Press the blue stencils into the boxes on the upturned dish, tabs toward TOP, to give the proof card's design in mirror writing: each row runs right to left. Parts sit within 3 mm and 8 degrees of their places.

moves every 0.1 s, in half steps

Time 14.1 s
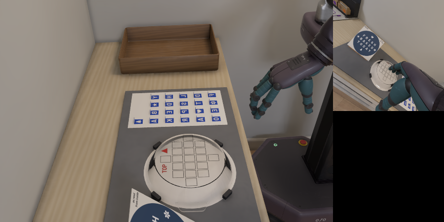C539 R560617390500600500400500494096t515488623i521606624m504606625r487607622l472604602e645540458

R501498503
B500504499
B500514497
B501528493
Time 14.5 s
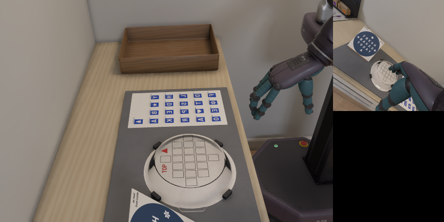C539 R559616387500600500400500494096t515488623i521606624m504606625r487607622l472604602e645540455

B502540490
B502548489
B502552488
B502550488
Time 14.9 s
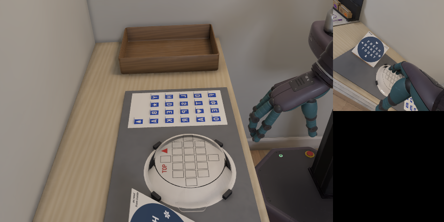C539 R555617369500600500400500498096t515488623i521606624m504606625r487607622l472604602e643541437

B502545489
B501535492
B501523494
B500509497
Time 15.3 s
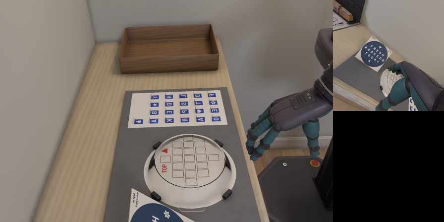C539 R552617358500600500400500500096t515488623i521606624m504606625r487607622l472604602e641540422

hold
hold
hold
hold
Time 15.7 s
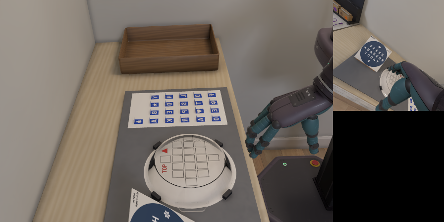C539 R552617360500600500400500500096t515488623i521606624m504606625r487607622l472604602e641540422

hold
hold
hold
R501498502
Ri499500500m500493500r500499500
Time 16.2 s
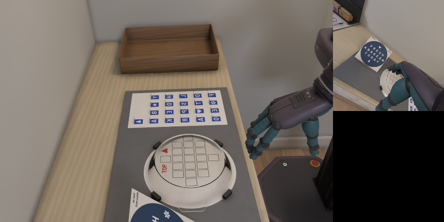C539 R552617359500600500400500500096t515488623i521606624m504606625r487607622l472604602e641540422

Ri497500500m500467494r500480501l501492504
Ri495500500m501445473r501448487l503463506
Rm502451457r502438457l507439486
Ri497500500m502474462r502460448l506448460
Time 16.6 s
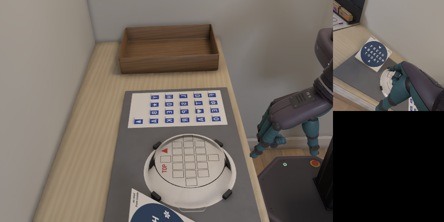C539 R552617359500600500400500500072t515488623i516604624m505547590r489543592l477550599e641540421

Rr502488463l504475456
Rm500498493r501499488l500497472
Rm500500494r500500498l500500492
R500498506t500505501i500491501m500500496r500500497l500501496
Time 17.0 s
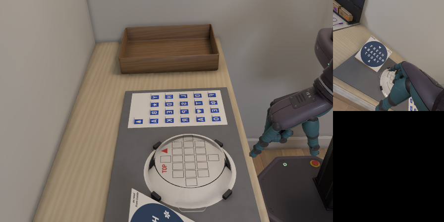C539 R552617359500600500400500500071t515488623i515605624m506544575r490540569l479538562e641540421

R497502522t500512501i500484501
R491506543t500515501i500485501
R482512570500502502500t500513500i500487500
R477516591t500512500i500487500
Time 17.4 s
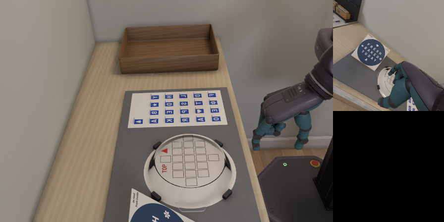C539 R549619367500600500400500501044t515505624i515584625m506544575r490540567l478539560e641538424

R470520610500502502500t500513500i500488500
R467522622500504502500t500512500i500488500
R465524629t500511500i500488500
R467524630501504502500t500509500i500488500
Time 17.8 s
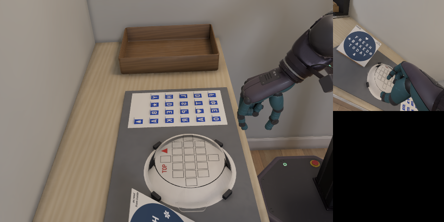C539 R543623388499600500400499502022t515519624i515569625m506543574r490540567l478539560e640532430

R467524630t500509500
R467524630500504502500t500510500i500495500
R465524629500502502500t500502500
R465524631500502502500t500507498i501489497m500500498r500501498l501500499
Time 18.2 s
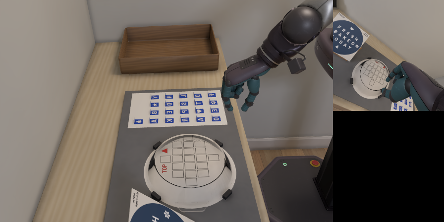C539 R537627410498600500400498504010t515528624i515562625m506543574r490540566l478539560e636528437

R465524629501502502500t500504500i500498500m500500499r500501500l501500500
R467524630501504502500m500500501
R467526630501504502500t500500501m500500501
R467526630499504504500t500501500i500502500
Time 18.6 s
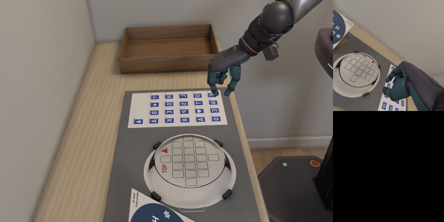C539 R531632433496600501400496506005t515531625i516560625m506543574r490541566l479539560e628525444

R465524629
R465524629500502502500
R465522629500504502500
R467524630
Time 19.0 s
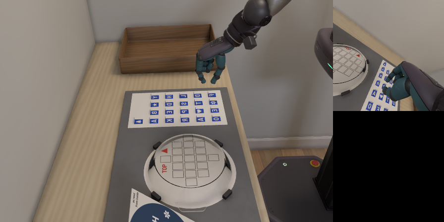C539 R524637455495600500400495508005t515532624i516561625m506544574r490541566l479539560e617523454

R467524630499504504500
R468524628
R470522618501502502500
R474518605501502502500
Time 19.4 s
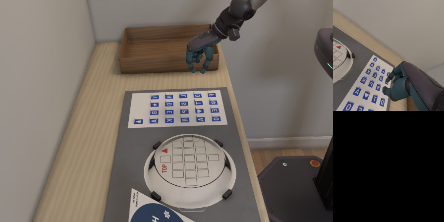C539 R518641476494600500401494509005t515532624i516561625m506544574r490541566l479539560e606523470

R480512580
R488508557500502502500
R494504532
hold
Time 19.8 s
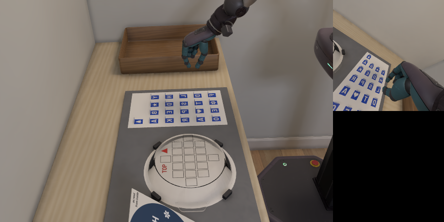C539 R516643486493600501401493510005t515532624i516561625m506544574r490541566l479539560e601524479

R501500504
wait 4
R503498503
hold
hold
R503498503
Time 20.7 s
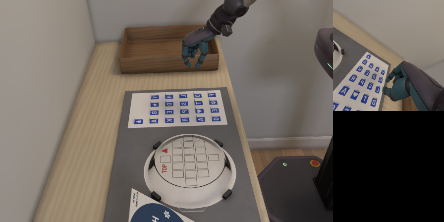C539 R516643486493600501401493510005t515532624i516561625m506544574r490541566l479539560e601524479

hold
hold
R504506483
R507516463
R509544447
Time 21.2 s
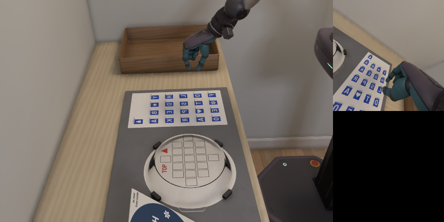C539 R516644482493600500401493510005t515532624i516561625m506544574r490541566l479539560e601524477

R509572447
R509602457
R508618469
R507618481
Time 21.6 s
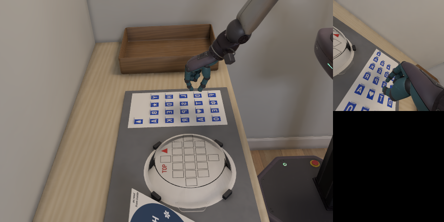C539 R517662475493600501401493510005t515532624i516561625m506544574r490541566l479539560e591533464

R504606491
R503584497e449570464
R502562500
R501542502
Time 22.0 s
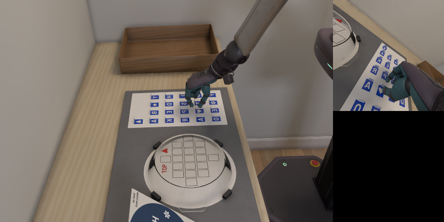C539 R518677474493600501401493510005t515532624i516561625m506544574r490541566l479539560e581546457

R502528500
hold
R502504500
hold
hold
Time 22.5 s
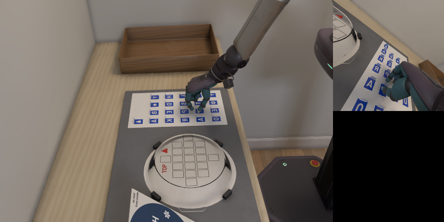C539 R518679474493600501401493510005t515532624i516561625m506544574r490541566l479539560e579549456

Rt500505500i500496500
hold
Rt499505500i500496500
Rt500505500i501496500
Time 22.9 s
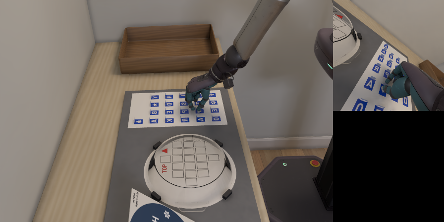C539 R518679474493600501401493510000t515538624i516556625m506543574r490541566l479539560e579549456

Rt500504500i501496500
Rt500505500i500496500
R501490502t500501499i500498499
R501472502t501505498i501495498m500500498r500500498l500500499
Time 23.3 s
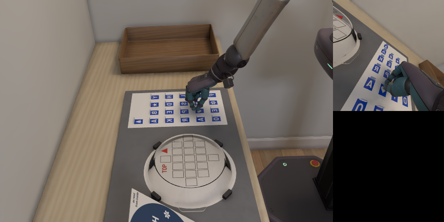C539 R518679474493600501401493510000t515540624i516554625m506544574r490541566l479539560e580549456

R498450493t501507497i501494497m500500497r500500497l500500497
R490432475500502500500i501494498m500500497
R480430450m500500497r500500497l500500497
R470436424m500500497r500500497
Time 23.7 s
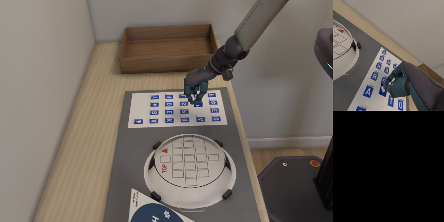C539 R515668468493600501401493511000t515541624i517553625m506544570r490540562l479539556e586542455

R459448407m500500497l501501498
R454460396m500500497r500500497l501501498
R453470391
R454478389m500500497r499501498l500501498
